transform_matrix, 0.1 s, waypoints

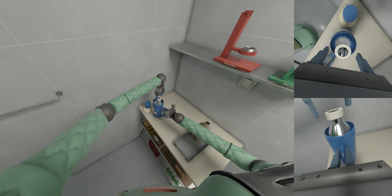R 744 -300 166, 87 34 -35, 37 -93 0, 15. L 818 -271 266, 0 0 -100, 74 -67 0, 86. Base. Camera 146 -24 915, 72 -14 -68, -19 -98 0
right matrix: 0.329 0.369 0.869 0.744 0.131 -0.929 0.345 -0.300 0.935 0.001 -0.354 0.166; gripper: 0.015
left matrix: 0.672 0.741 -0.002 0.818 0.741 -0.672 -0.003 -0.271 -0.003 0.000 -1.000 0.266; gripper: 0.086
base: 0.000 0.000 0.000

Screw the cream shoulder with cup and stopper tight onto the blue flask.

right matrix: 0.324 0.369 0.871 0.743 0.127 -0.929 0.346 -0.300 0.937 -0.002 -0.348 0.166; gripper: 0.000
left matrix: 0.672 0.741 -0.005 0.832 0.741 -0.672 -0.004 -0.253 -0.007 -0.001 -1.000 0.306
